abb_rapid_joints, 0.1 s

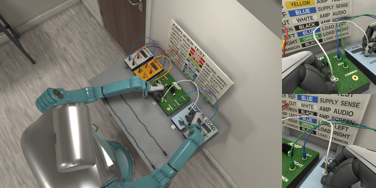R joints 41 13 -20 67 46 -55 13, 621 -118 71, -3 54 -84, 100 9 2, 0, tips 14 37 124, 16 58 126, 7 45 63. L joints 31 12 -28 88 28 -57 37, 561 57 70, 2 -52 -85, -100 0 -2, 0, tips 15 -37 124, 16 -58 125, 7 -45 63. Torso joints 340. Base. Camera 183 -246 1348, 21 29 -93, 81 -59 0
T_ROB_R: MoveAbsJ [41.2,12.9,-20.5,67.3,46.3,-54.9,12.9], vmax, fine, tool0;
T_ROB_R: g_MoveTo 0.0;
T_ROB_R: Set_thumb [14.3,37.1,124.0];
T_ROB_R: Set_index [16.2,58.1,125.7];
T_ROB_R: Set_middle [6.6,45.0,62.7];
T_ROB_L: MoveAbsJ [30.6,12.1,-27.7,88.3,28.2,-57.0,36.9], vmax, fine, tool0;
T_ROB_L: g_MoveTo 0.0;
T_ROB_L: Set_thumb [15.3,-36.8,124.1];
T_ROB_L: Set_index [15.8,-58.0,125.4];
T_ROB_L: Set_middle [6.9,-44.7,63.2];
Set_torso [340.0];
Set_base [0.0,0.0,0.0];

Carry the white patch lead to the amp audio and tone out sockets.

T_ROB_R: MoveAbsJ [42.0,13.0,-20.5,68.0,45.9,-56.6,14.1], vmax, fine, tool0;
T_ROB_R: g_MoveTo 1.0;
T_ROB_R: Set_thumb [15.3,35.1,124.0];
T_ROB_R: Set_index [15.2,59.1,125.7];
T_ROB_R: Set_middle [6.6,45.0,62.6];
T_ROB_L: MoveAbsJ [31.3,12.1,-27.4,89.2,28.5,-59.1,37.5], vmax, fine, tool0;
T_ROB_L: g_MoveTo 0.7;
T_ROB_L: Set_thumb [15.3,-36.1,124.1];
T_ROB_L: Set_index [15.8,-58.6,125.3];
T_ROB_L: Set_middle [6.8,-44.7,63.7];
Set_base [0.0,0.1,0.0];
